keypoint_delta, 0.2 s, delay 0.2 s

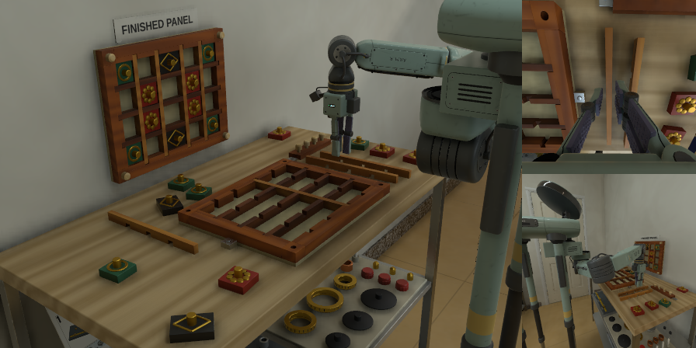R 186 487 1359, 0 100 1, 60 0 80, 20. Base. Camera 548, -1 38 93, 100 3 0

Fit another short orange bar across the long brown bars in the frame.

R499528501501500497500500498 B500500500
